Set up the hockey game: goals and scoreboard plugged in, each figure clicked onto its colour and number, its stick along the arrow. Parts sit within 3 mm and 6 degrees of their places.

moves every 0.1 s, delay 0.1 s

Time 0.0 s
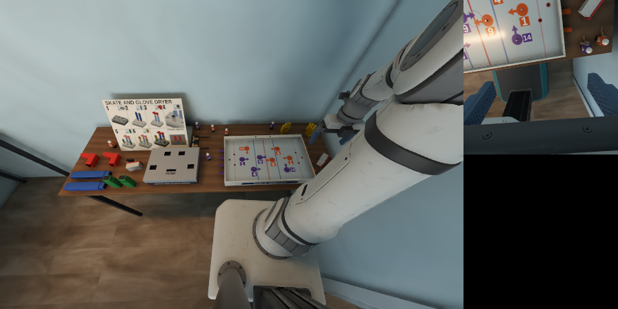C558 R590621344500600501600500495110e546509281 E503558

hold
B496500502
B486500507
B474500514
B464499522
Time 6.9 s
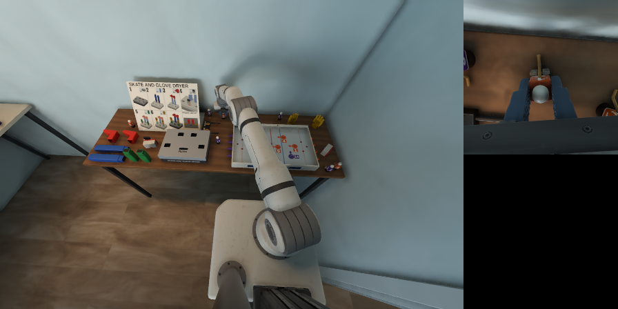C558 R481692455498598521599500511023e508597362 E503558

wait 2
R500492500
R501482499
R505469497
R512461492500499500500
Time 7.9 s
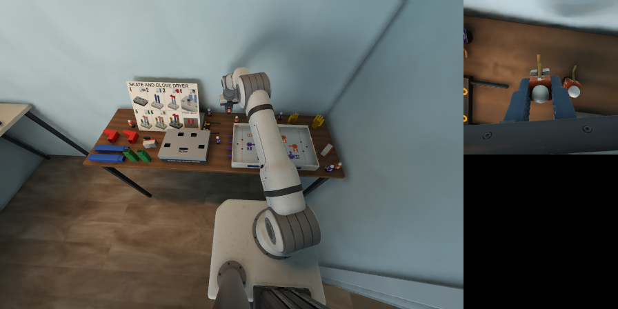C558 R496672446495598521598500521023e517567356 E503558

R553496467499477500500
R553499466500476500500
R553500466500475500500
R553499466500475500500
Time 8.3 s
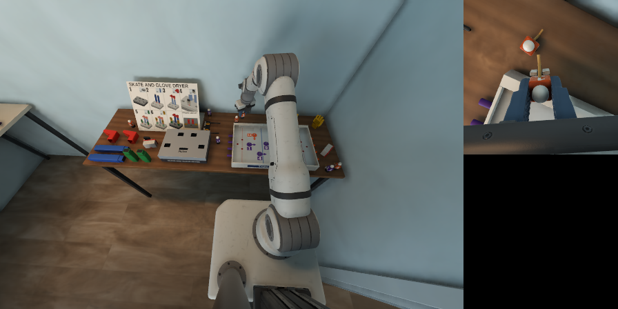C558 R518671432489598519585500553023e531553350 E503558

R553500466499474500500
R553500466500474500500
R554500466500474500500
R554499466500475500500
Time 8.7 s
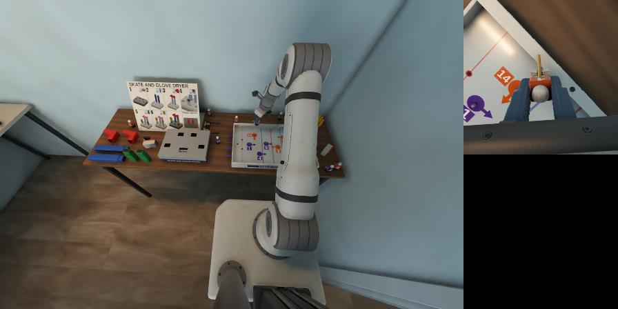C558 R541671418482598514560500580023e545547345 E503558

R554500466500475499500
R553500466500474499500
R553500466500475500500
R553500467500477500500
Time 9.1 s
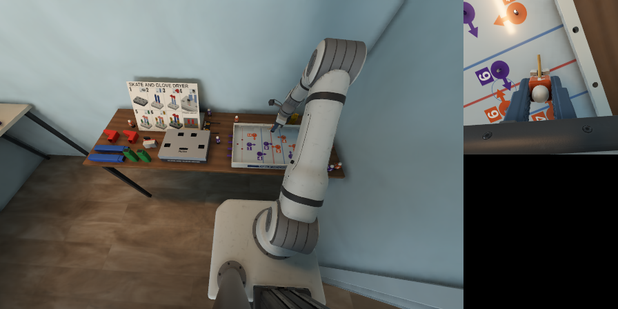C558 R563671404479598507528499596023e559544340 E503558

R551501468499481500500
R547503471499486500500
R541507475500492500500
R535510478500496499500
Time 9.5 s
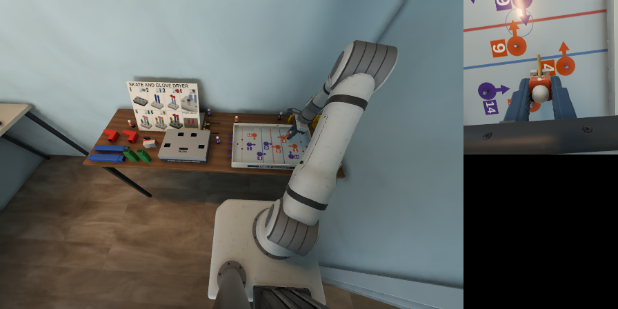C558 R583672392478597502507500600023e571545336 E503558

R524512485500498499500
R513512493
R505508498
hold
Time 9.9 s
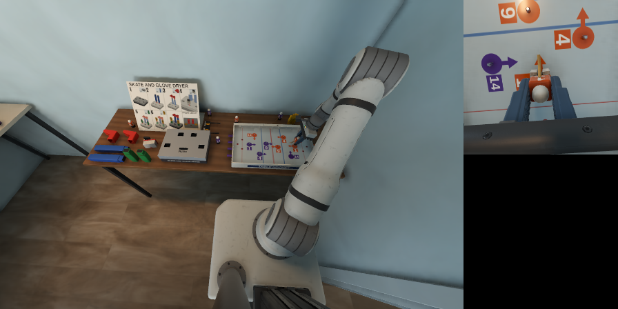C558 R590677387478598501505500600023e575547335 E503558

hold
hold
hold
R501501500
R502503500
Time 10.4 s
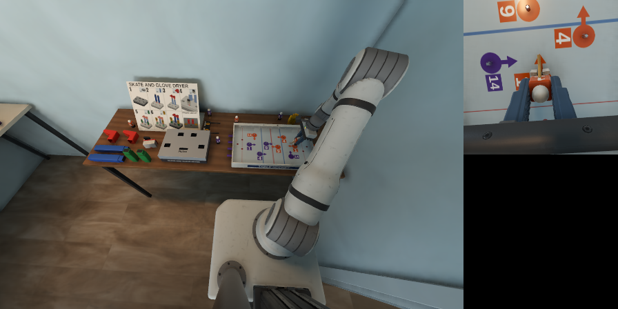C558 R591677388478598502505500600023e576547335 E503558

R503505500
R503505500
R502505499
R500505500
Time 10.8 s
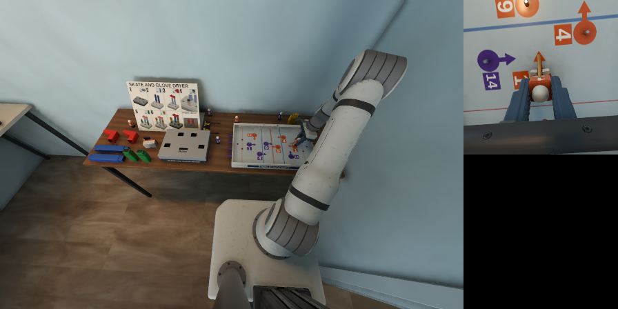C558 R592679387478598502505500600023e577549336 E503558

R500505500
R500505500
R500505500
R500505500
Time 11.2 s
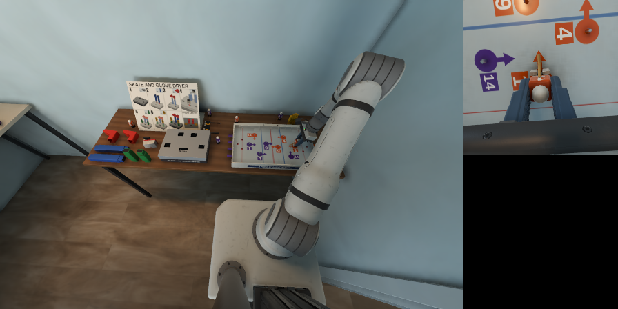C558 R592682388478598502505500600023e577550337 E503558

R500505500
R500506500
R500506500
R500506500
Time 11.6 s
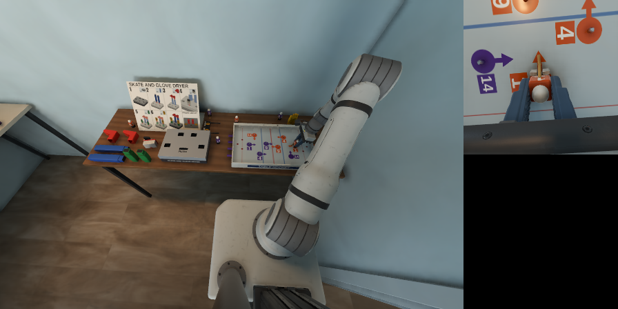C558 R592683388479598502505500600023e578551338 E503558

R500508500
R500510500
R500501500500500500500
hold
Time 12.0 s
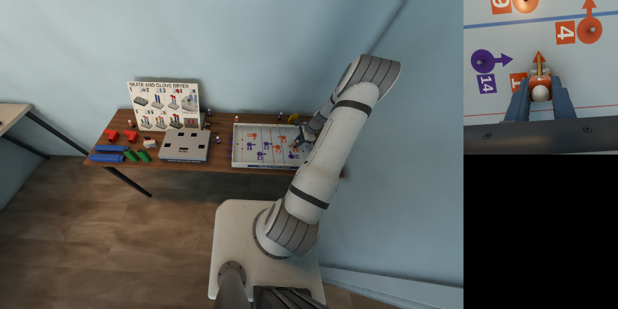C558 R592683388479598502505499600023e578551338 E503558

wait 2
R500501500500500501500
hold
R500500500
hold
R500499500
hold
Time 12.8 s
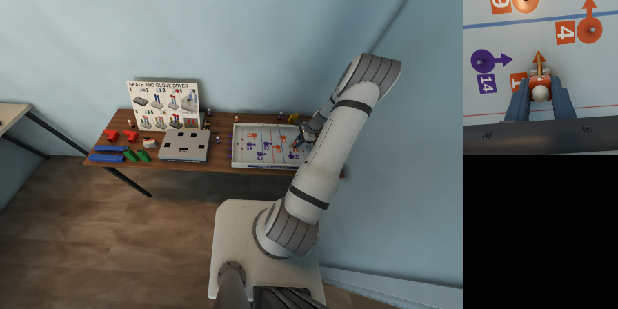C558 R592683388480598502505500600023e577551338 E503558

hold
R500499500500500501513
hold
hold
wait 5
